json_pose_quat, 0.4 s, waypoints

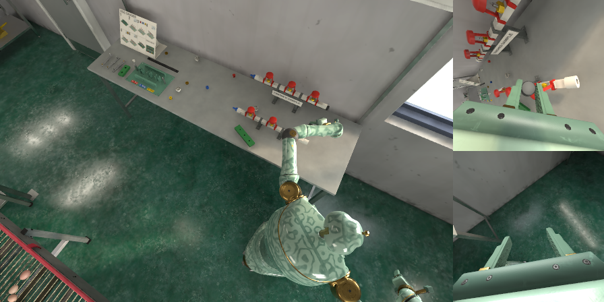R 390 -351 1106, 60 10 -79, 17 -99 0, 72. L 469 604 1081, -7 69 -72, -5 -72 -69, 26. Base. Camera -351 60 2437, 15 40 -91, 92 -39 -2
{"right": {"position": [0.390, -0.351, 1.106], "rotation": [0.027, -0.943, -0.081, -0.322], "gripper": 0.072}, "left": {"position": [0.469, 0.604, 1.081], "rotation": [0.374, -0.926, 0.011, 0.043], "gripper": 0.026}, "base": [0.000, 0.000, 0.000]}

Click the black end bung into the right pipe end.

{"right": {"position": [0.389, -0.349, 1.106], "rotation": [0.025, -0.943, -0.080, -0.323]}, "left": {"position": [0.470, 0.604, 1.081], "rotation": [0.371, -0.928, 0.006, 0.040], "gripper": 0.018}, "base": [0.003, -0.016, -0.009]}
